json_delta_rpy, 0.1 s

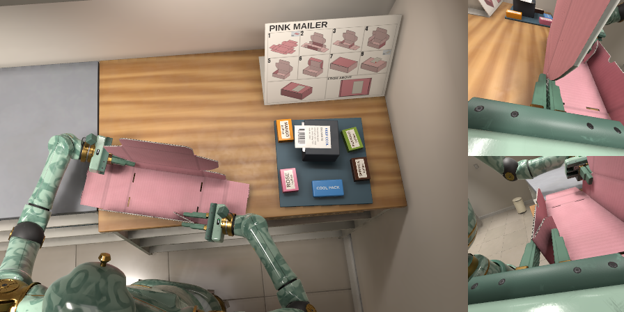R 366 -91 896, 1 98 -21, 100 -1 -1, 20. L 522 113 911, -1 -95 -30, -100 1 0, 2. Base. Camera 132 -261 2306, 31 4 -95, 14 -99 1

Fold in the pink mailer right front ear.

{"right": {"position": {"x": 1.3, "y": -11.2, "z": -0.1}, "rotation": {"roll": -1.3, "pitch": 0.1, "yaw": 0.0}, "grip": 0.29}, "left": {"grip": 0.00}}
